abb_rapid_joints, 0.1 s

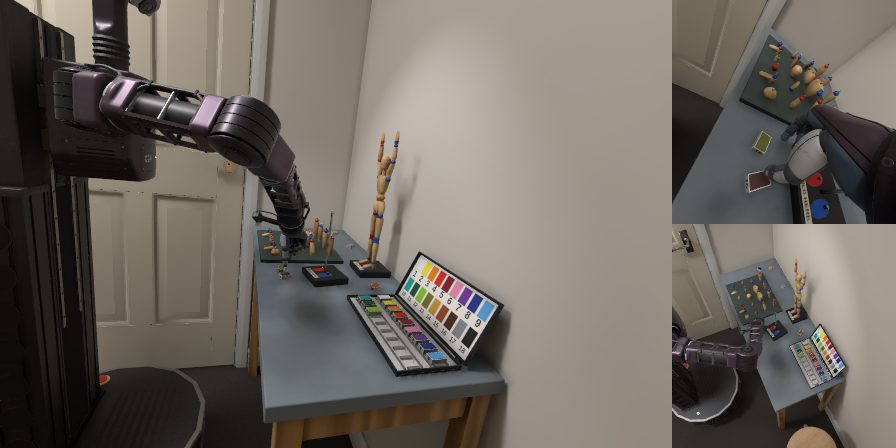R joints 89 36 -121 102 82 -22 -2, 463 -31 43, 0 0 -100, 34 94 0, 25, tips 13 13 104, 13 65 106, 6 36 62, -9 34 55, -18 33 50. Torso joints 591. Base. Camera 336 -841 345, 29 93 -22, 96 -27 12
MoveAbsJ [88.5,35.5,-121.3,101.9,82.4,-21.9,-2.1], vmax, fine, tool0;
g_MoveTo 25.0;
Set_thumb [12.5,13.1,104.4];
Set_index [12.7,65.3,105.6];
Set_middle [5.6,36.2,62.0];
Set_ring [-8.6,34.0,55.4];
Set_little [-17.7,33.0,49.9];
Set_torso [591.0];
Set_base [0.0,0.0,0.0];

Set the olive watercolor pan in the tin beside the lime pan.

MoveAbsJ [87.3,32.9,-120.8,101.0,87.2,-22.1,-9.7], vmax, fine, tool0;
Set_thumb [12.0,13.6,104.4];
Set_index [12.1,65.5,105.7];
Set_middle [5.6,36.2,62.1];
Set_ring [-8.6,34.0,54.5];
Set_little [-17.4,33.0,50.0];
Set_base [-0.1,0.1,0.0];
